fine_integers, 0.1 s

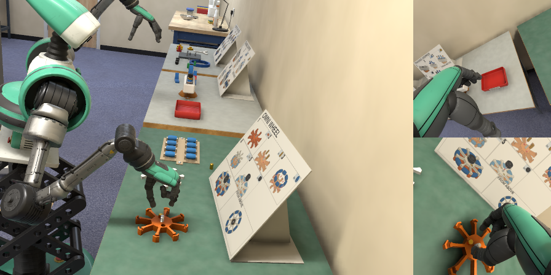R 329 -483 65, 3 -1 -100, 100 -5 3, 20, tips 15 22 124, 15 71 126, 6 44 70, -10 40 63, -22 40 57. L 420 329 348, 0 0 -100, -100 0 0, 96, tips 15 12 123, 21 -106 124, 4 -106 125, -13 -107 122, -28 -104 102. Base. Camera 52 -1410 663, 35 86 -38, 94 -32 13
32890,-48285,6510,22543,21431,210,2050,1475,2182,12447,1494,7099,12553,636,4365,6999,-987,3992,6264,-2186,3963,5677,41959,32859,34779,22215,-22207,0,9600,1507,1200,12308,2107,-10567,12423,400,-10621,12529,-1251,-10689,12155,-2812,-10440,10220,0,0,0

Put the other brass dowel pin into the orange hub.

32890,-48274,7658,22575,21452,179,1961,1498,2281,12450,1484,7047,12543,636,4360,7189,-987,4041,6506,-2161,3962,5840,41973,32850,34774,22215,-22208,0,9600,1507,1200,12308,2107,-10567,12423,400,-10621,12529,-1251,-10689,12155,-2812,-10440,10220,16,1,1
